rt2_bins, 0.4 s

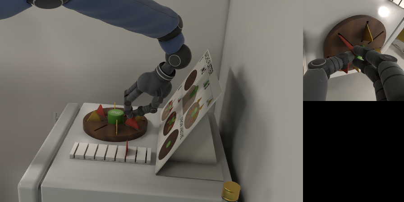R 749 67 80, -49 26 -83, -86 -27 42, 0, tips 0 -10 176, 15 7 178, -15 8 178. Camera 839 -1067 607, -3 92 -39, 100 6 6

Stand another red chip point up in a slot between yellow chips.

0 128 128 118 128 128 128 255 128 128 128 128 128 128 128 128 128
